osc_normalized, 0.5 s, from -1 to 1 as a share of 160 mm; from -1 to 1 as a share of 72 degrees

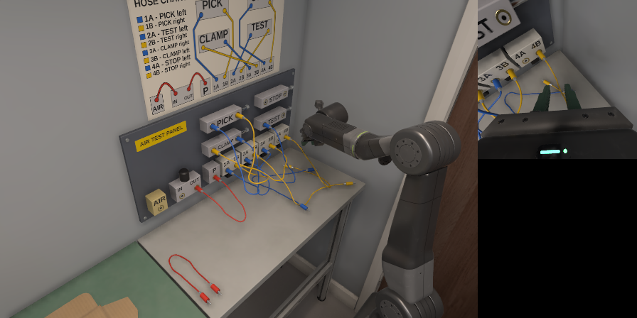R 590 -282 158, 52 -33 -79, -54 -84 0, 28. Base. Camera 33 640 804, 58 -58 -57, -70 -71 0

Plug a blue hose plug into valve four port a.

[-0.092, 0.166, -0.343, -0.004, -0.004, -0.363, 0.49, 0.000, 0.000, 0.000]
